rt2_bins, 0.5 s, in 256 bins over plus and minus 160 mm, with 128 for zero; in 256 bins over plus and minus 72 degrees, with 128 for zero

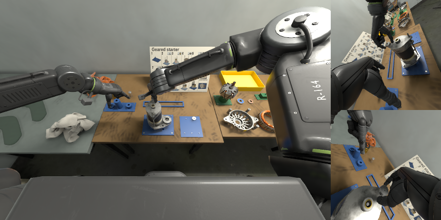R 478 59 207, -1 -1 -100, 92 40 -1, 19, tips 12 17 105, 13 61 105, 6 37 62, -8 34 54, -18 33 48. L 447 218 216, 0 0 -100, -57 82 0, 59, tips 13 9 104, 13 -87 104, 5 -37 62, -8 -34 55, -18 -33 50. Base. Head 0 56. Camera 125 1 627, 56 0 -83, 0 -100 0

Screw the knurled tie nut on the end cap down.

0 127 128 128 128 128 206 197 128 128 128 128 128 128 128 128 128 128 127 129 128 128 129 128 128 128 128 128 128 71 128 128 128 128 128 128 128 128 128 128 128 128 128 128 128 128 128 128 128 128
